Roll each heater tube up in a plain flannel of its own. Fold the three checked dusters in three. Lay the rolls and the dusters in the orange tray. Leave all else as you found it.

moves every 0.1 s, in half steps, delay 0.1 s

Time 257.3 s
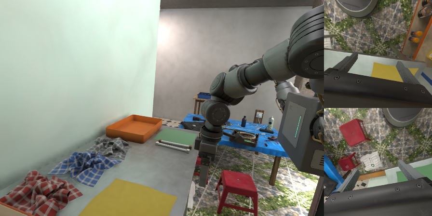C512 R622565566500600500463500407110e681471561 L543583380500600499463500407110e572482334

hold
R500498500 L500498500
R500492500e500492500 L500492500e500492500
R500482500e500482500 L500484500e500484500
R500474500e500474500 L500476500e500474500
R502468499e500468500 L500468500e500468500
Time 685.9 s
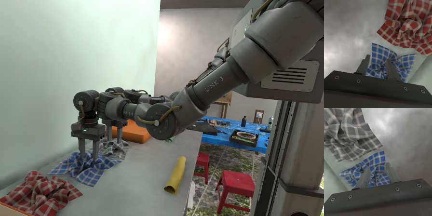C512 R450588441500600500592500461044e524537454 L437588400500600500402500522044e507534368

R500538500e500542500 L500538500e500542500
R500532500e498540502 L500532500e500542498
R500518500e499530504 L500520500e498532498
hold
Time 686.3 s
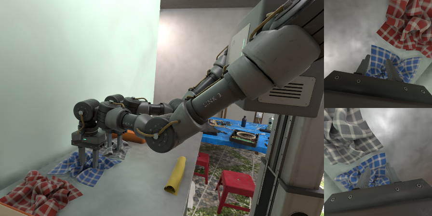C512 R450595441500600500592500461044e524546454 L437595400500600500402500522044e507543368

hold
L502498500
hold
R500502500
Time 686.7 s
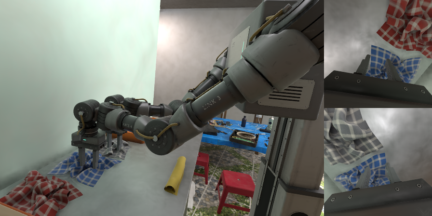C512 R450595441500600500592500461044e524548455 L437595400500600500402500522044e506544368

R500508500 L500508500
R500516500 L500516502500498500500
R500528500500502500500 L499526504500496500500
R500538500 L499536504500494500500
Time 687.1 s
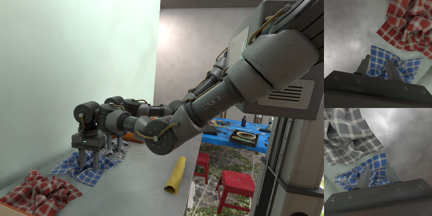C512 R450598441500600500592500461044e524548453 L437598400500600500402500521044e507544369

R500544500500502500500 L497542505500494500500
R500542500 L499540504500496500500
R500534500 L499534504
R502528500 L500530502500498502500
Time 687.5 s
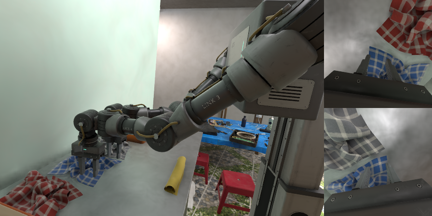C512 R450607441500600500592500460044e525548451 L437607401501600500402501518044e506543371

R500524500 L500524500
R500520500 L502520500
R500514500 L500516500
R500510500 L500512500
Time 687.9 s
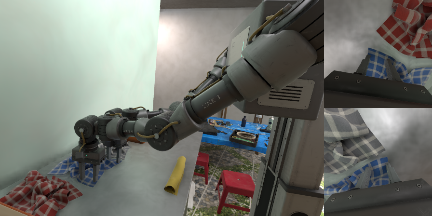C512 R450612441500600500592500460044e525548450 L437612401500600500401500517044e506542372

R500508500 L500508500
R500506500 L500506500
R500508500 L500504500
L500506500
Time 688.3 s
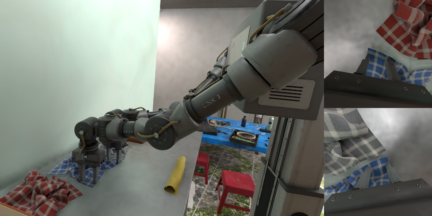C512 R450612441500600500592500460044e525547450 L437612401499600500401499517044e506542372

hold
hold
R500510500500502500496 L500506500500500498496
hold
hold
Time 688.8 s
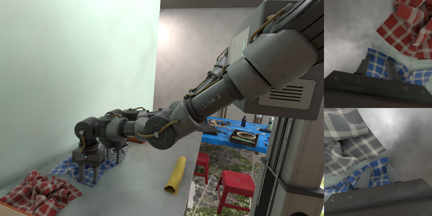C512 R450612441500600500591500460040e525547450 L437612401500600500401500517040e506541372

hold
R502510502500500500495 L500506500500500500496
hold
hold
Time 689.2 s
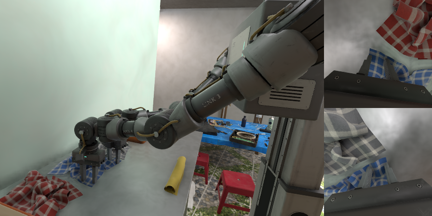C512 R450612441500600500591501460035e525548450 L437612401500600500401500517036e506542372

hold
R500510502500500498497 L500506498500500500496
hold
hold
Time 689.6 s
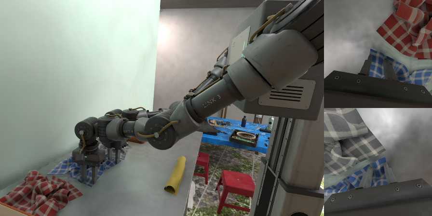C512 R450612441500600500591500459032e525547450 L437612401499600500401499517032e506542372

hold
R502508502500500500496 L500506500500500498496
hold
hold
hold
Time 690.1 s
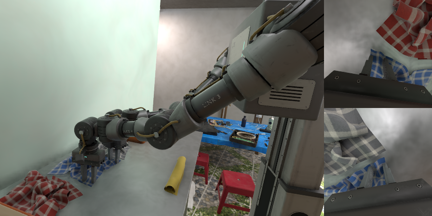C512 R450612441500600500591500460028e525548450 L437612401500600500401500517028e506542372

R500510502500500500495 L500506500500500500495
hold
hold
hold
R502510502500500498497 L500506498500500498496
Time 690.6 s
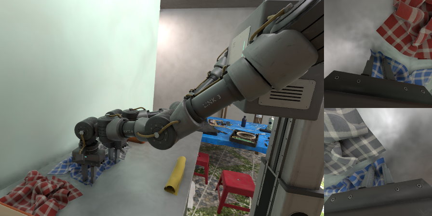C512 R450612441499600500591501460023e525548450 L437612401499600500401499517023e506542372

hold
hold
hold
R500508500500500500495 L500506500500500500496
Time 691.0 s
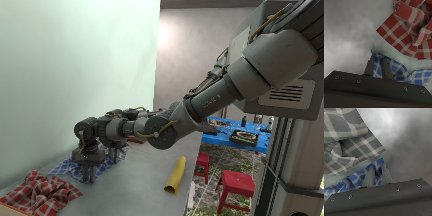C512 R450612441500600500591500460020e525548450 L437612401500600500401500517019e506542372

hold
hold
hold
R502508502500500498496 L500506498500500498496
L500504500
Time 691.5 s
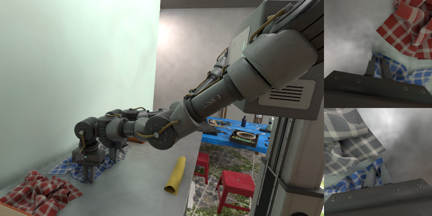C512 R450612441500600500591500460012e525548450 L437612401500600500401500517012e506542372

R500506502
hold
R500506502500500500497 L500504500500500500497
L500502500
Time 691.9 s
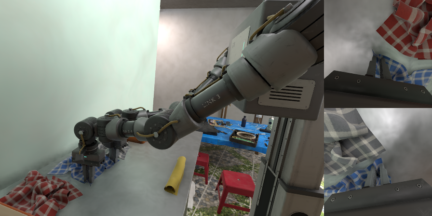C512 R450612441500600500591500460007e525548450 L437612401500600500401500517007e506542372

R502504500500500500497 L502502498500500500497
L500500498
R502502500500500500504 L500500500500500500504
R502502502500500500497 L500500500500500500497
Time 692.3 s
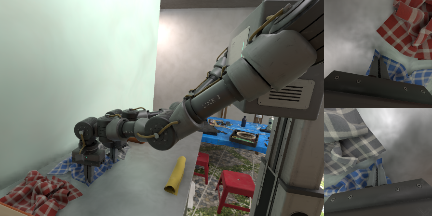C512 R450612441500600500592500460003e525548450 L437612401500600500401500517003e506542372

hold
R500502500
R500502500
hold
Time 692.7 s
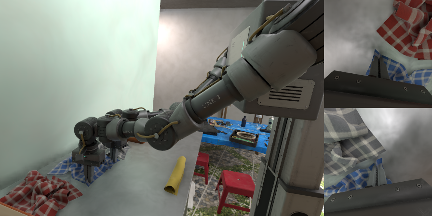C512 R450612441500600500592500460003e525548450 L437612401500600500401500517003e506542372

hold
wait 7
Le501504492
Le499508482
Le498510478
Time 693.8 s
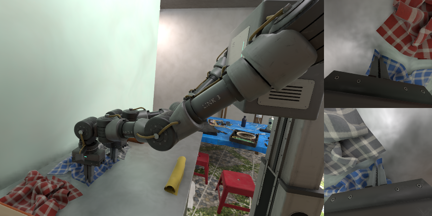C512 R450612441500600500592500460003e525548450 L437612401500600500401500517003e506542372

Le495508481
Le493504481
hold
Le485494484
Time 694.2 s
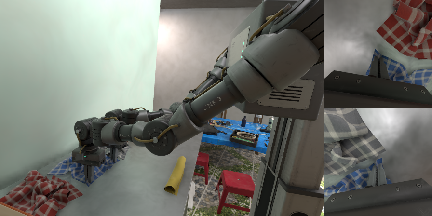C512 R450612441500600500592500460003e525548450 L437612401500600500401500516003e505544367

Le479488483
Le477484485
Le476482488
Le474478490
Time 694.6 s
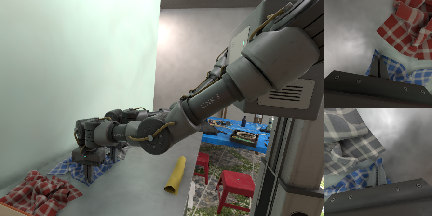C512 R450612441500600500592500460003e525548450 L437612401500600500401500517003e502542364

Le470474493
Le468468493
Le467462497
Le468458501
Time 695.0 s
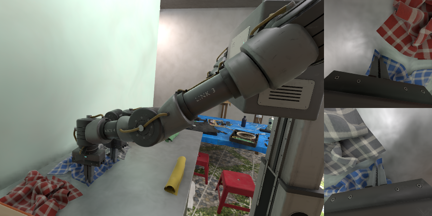C512 R450612441500600500592500460003e525548450 L437612401500600500401500517003e496537362

Le469456507
L500500500e472454513
Le475454518
L500500500500502500500e480452526
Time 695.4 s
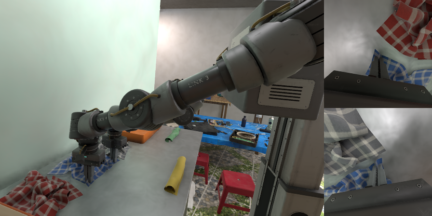C512 R450612441500600500592500460003e525548450 L437612401500600500401500517003e489525364

Le485452533
Le491452542
Re504506510 Le496464535
Re507508517
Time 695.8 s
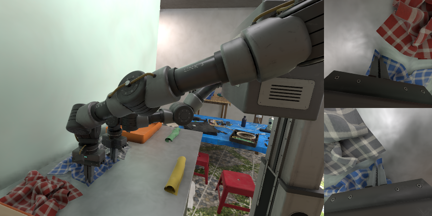C512 R450612441500600500591500460003e526549451 L437612401500600500401500517003e486516371

Re505508519
Re503508518
hold
Re497502517
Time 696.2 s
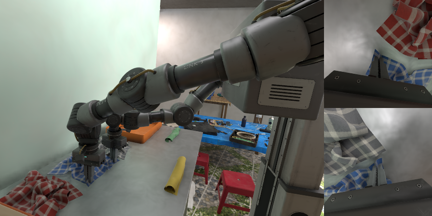C512 R450612441500600500592500460003e527550454 L437612401500600500401500517003e486515372

hold
Re491496518
Re485490519
Re483488519
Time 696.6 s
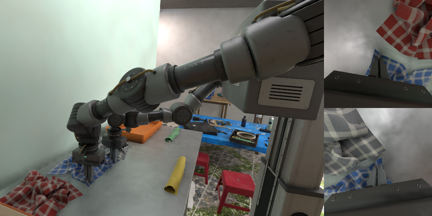C512 R450612441499600500592501460003e525549458 L437612401500600500401500517003e486515372

R500502502500500498500e480486515
Re478482516
R500502500e475478518
R500502500500500500500e473474521
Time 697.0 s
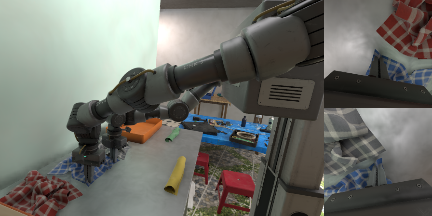C512 R450612441500600500592500460003e522547460 L437612401500600500402500517003e486515372

Re469470521
Re467464520
Re466462518
Re468460513
